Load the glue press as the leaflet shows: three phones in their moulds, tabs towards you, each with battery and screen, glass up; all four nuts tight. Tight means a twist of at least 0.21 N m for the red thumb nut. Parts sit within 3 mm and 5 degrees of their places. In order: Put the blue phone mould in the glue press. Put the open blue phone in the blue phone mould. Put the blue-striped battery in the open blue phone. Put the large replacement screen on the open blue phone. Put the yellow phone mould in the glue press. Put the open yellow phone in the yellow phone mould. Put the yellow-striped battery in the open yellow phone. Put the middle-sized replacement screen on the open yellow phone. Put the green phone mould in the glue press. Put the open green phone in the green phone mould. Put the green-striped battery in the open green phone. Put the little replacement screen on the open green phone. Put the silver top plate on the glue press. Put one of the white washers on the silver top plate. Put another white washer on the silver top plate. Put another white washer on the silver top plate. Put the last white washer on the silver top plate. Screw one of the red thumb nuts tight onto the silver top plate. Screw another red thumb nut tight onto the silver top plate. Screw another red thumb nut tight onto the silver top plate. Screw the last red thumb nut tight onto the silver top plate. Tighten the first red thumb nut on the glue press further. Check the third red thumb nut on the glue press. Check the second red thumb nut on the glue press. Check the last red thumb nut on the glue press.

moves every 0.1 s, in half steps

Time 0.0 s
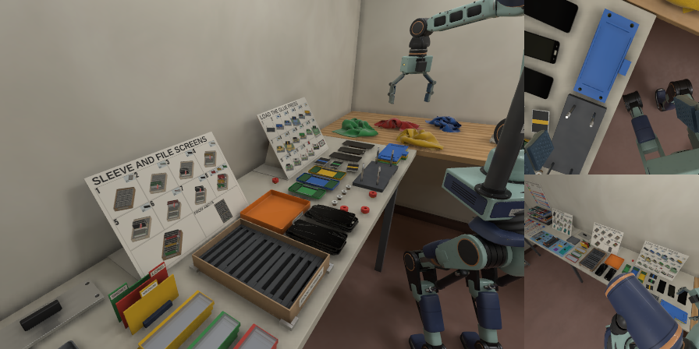C527 R649567548501600499600499503138e696486475

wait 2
R501500502 B500500501
R504500502 B500500502
R505500503500502500500 B500500503
R507500502 B500501504
R508500504500502500500 B500501505
R509500505500502500500 B500501506
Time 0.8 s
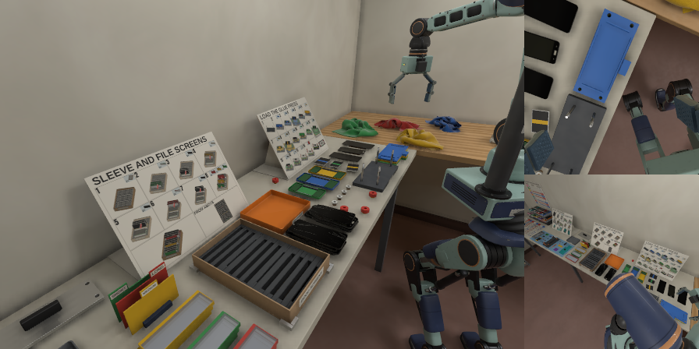C527 R649567548501600499600499503138e696486475

R511500507500504500500 B500501508
R513500507500504500500 B500501509
R513500507500504500500 B499501509
R516500508500504500500 B499501510
R516500508500504500500 B500501511
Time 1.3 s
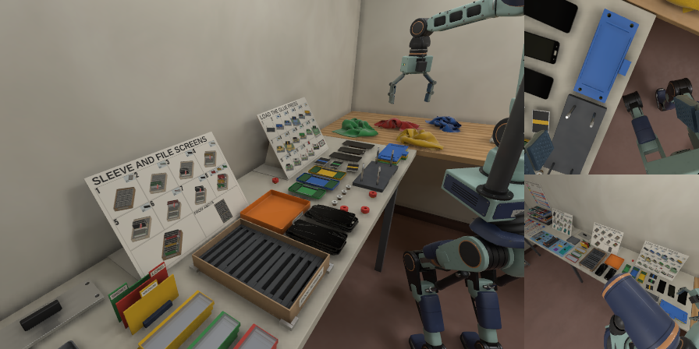C527 R649567548500600499600500502138e695486475

R517500509500504500500 B500501512
R519500511500506500500 B500501513
R520500510500506500500 B500501514
R521500511500506500500 B500502514
R523500513500506500500 B499502515
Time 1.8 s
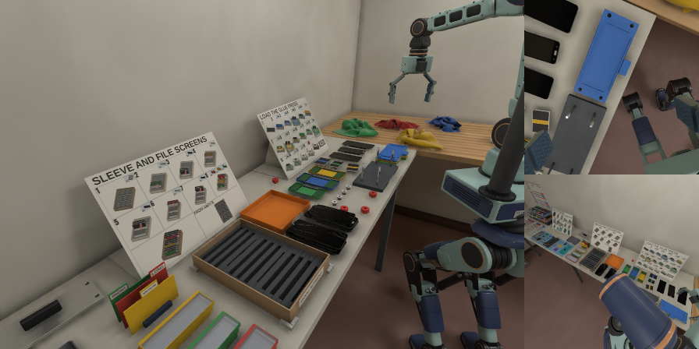C527 R649567548500600499600500502138e694486474

R523500513502506499500 B499502516
R526500513502506499500 B499502517
R527500515500508500500 B500502518
R530500515499508498500 B500502519
R530500515499508498500 B500502519
